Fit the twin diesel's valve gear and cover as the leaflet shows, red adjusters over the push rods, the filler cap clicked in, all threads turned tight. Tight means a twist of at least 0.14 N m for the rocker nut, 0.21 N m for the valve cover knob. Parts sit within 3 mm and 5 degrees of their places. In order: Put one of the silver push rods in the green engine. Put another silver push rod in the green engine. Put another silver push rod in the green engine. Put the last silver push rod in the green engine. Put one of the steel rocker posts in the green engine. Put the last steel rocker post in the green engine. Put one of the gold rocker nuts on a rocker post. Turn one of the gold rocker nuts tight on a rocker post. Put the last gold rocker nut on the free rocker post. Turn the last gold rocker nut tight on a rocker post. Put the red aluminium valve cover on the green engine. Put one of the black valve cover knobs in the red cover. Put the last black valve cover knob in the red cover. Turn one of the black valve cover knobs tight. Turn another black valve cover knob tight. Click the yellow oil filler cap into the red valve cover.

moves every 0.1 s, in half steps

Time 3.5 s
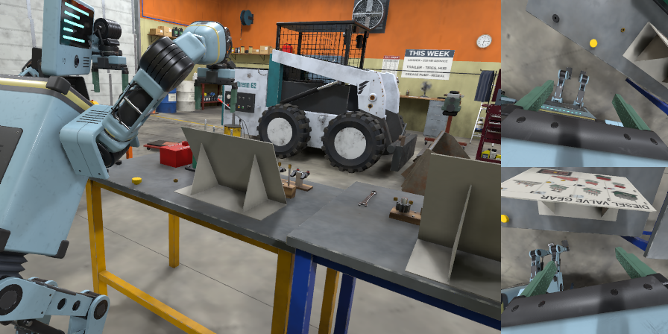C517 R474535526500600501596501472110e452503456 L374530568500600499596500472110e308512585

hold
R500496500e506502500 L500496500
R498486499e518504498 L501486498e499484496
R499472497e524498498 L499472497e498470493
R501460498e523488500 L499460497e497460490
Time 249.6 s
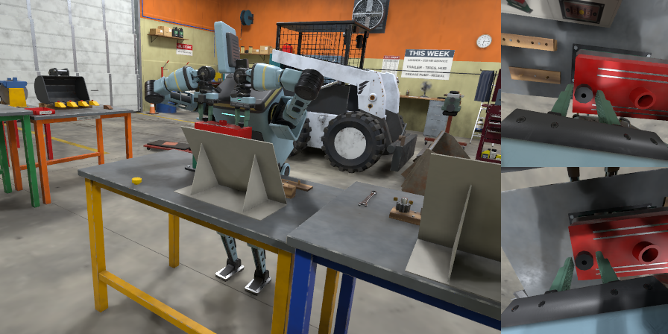C517 R451564663500600500593500463042e383536688 L496563634500600500418500558042e561513593

R500500500500398500500e499498502 L500500500500398500500e499504496
R500500500500398500500e500500500 L500500500499398502500e501502498
R500500500500396500500e500500500 L500500500499396502500
R500500500500394500500e503512492 L500500500499394502500e509484510
R500500500500410500500 L500500500502410501500
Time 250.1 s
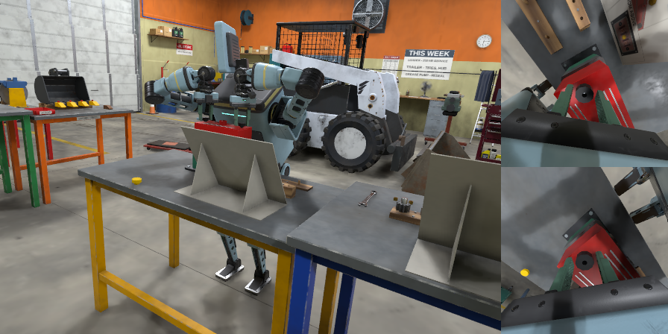C517 R451564664500600500584500555042e383537687 L496563634499600499406499466042e562512594

R500500500500450500500 L500500500502450501500
hold
hold
R500500500500502500460 L500500500500502500460
R500500500500500500460 L500500500500500500460
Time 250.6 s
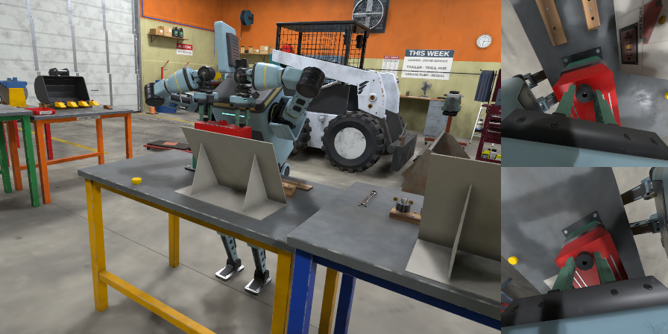C517 R451564664500600500576500565031e383539686 L496563634499600500411500454032e562511595

R500500500500500500464 L500500500500500500466
hold
R500500500500504500500 L500500500500504500500
R500500500500536500500e491474518 L500500500500536500500
R500500500500578500500 L500500500498578499500
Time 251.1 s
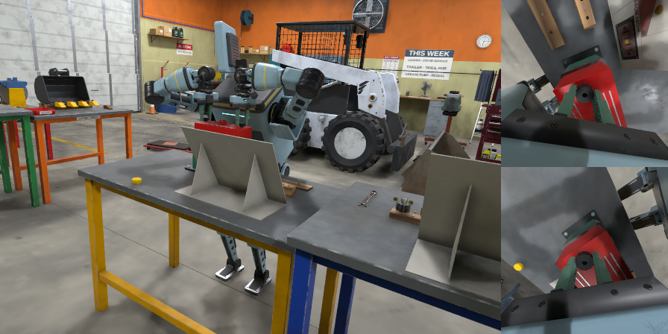C517 R451564664500600500587500550030e383537687 L496563634499600500404499471031e562512594

R500500500500602500500e492456529 L500500500498602499500
R500502500500608500500 L498500499501608498500
R500502500500606500500e500458525 L498500499499606497500
R500502500500608500500 L498500499498608499500
R500502500500608500500 L498500499498608499500
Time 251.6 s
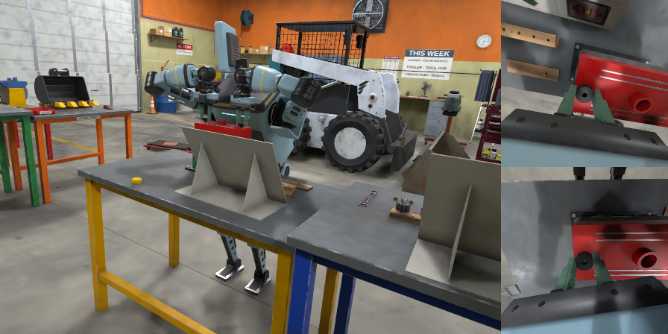C517 R451564664500600500589500454030e382526694 L496563634499600500424500565031e558521589

R498502499500608500500e502464524 L496500501499608497500
R498502499500606500500 L496500501499606497500
R498502499498608499500e506462525 L496500501498608499500
R498502499500608500500 L496500501498608499500
R498502499500608500500e510462525 L495500502498608499500
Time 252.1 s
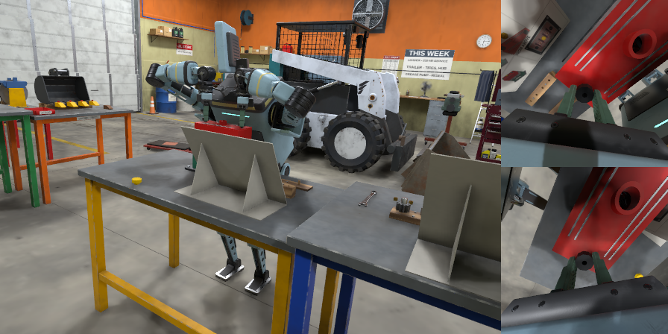C517 R451564664500600500509500400030e383516700 L496564634500600500514500599031e552530585

R498502499498608499500 L495500502498608499500
R498502499500608500500e513462524 L495500502498608499500
R498502499500606500500e511472517 L495500502498606499500
R498502499499602502500e503492503 L494500504500604500500e482520498
R498502499499602502500e501500498 L496500505500602500500e497500501
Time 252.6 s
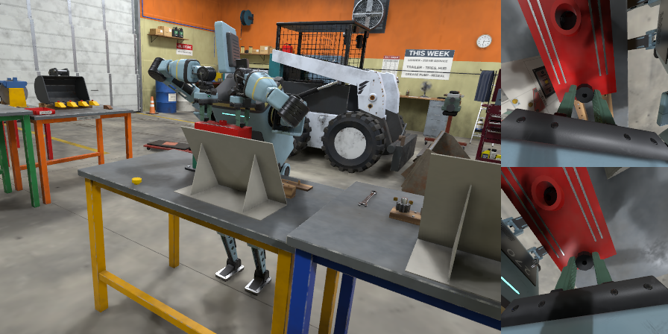C517 R451564664500600500422500438030e386508705 L496564634500600499591500542031e546539583

R498502499498602499500e497502501 L496500505500602500500e498498499
R498502499498602499500e498502499 L496500505500604500500e500498500
R498502499499602502500e501500498 L496500505500604500500e500498500
R498502499499604502500e499504496 L498500506500604500500e497500501
R498502499500604500500e500502500 L498500506500604500500e497498501
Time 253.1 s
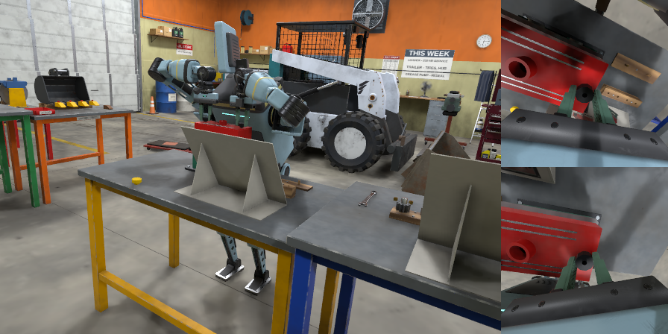C517 R451564663500600500404500529030e386509705 L496564634499600500587501450031e546539583

R498502499498602499500e502498501 L498500506501602498500e496500501
R498502499497602501500e500500500 L499500504499602497500e497496501
R498502499499602502500e499502497 L499500504498604499500e496500501
R498502499500602500500e499504497 L499500504498602499500e497498501
R498502499500590500500 L499500504499590497500
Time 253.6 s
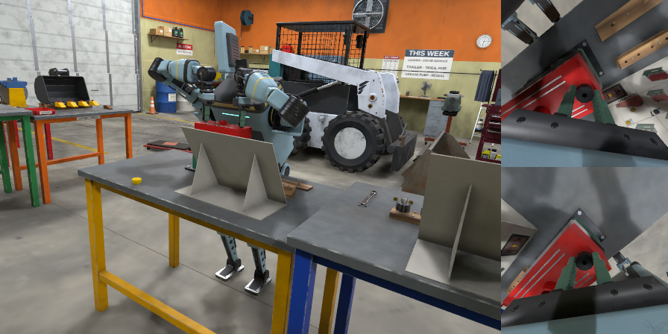C517 R451564663500600500467500594030e386509705 L496564634499600500510500401031e546539583

R498502499500552500500 L499500504498552499500e494504498
hold
hold
hold
R498502499499498502512 L499500502498500499511
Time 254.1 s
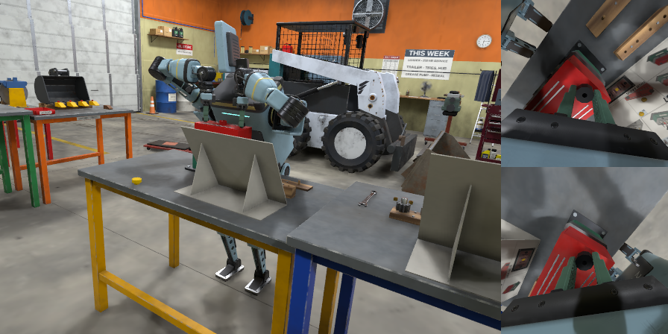C517 R451564663500600500482500598030e386507706 L496564634499600500495500400031e546540583

hold
hold
hold
R500498500500486500500e493518491 L500500500500486500500e512484502
R500498500500446500500 L500500500500446500500e541442510
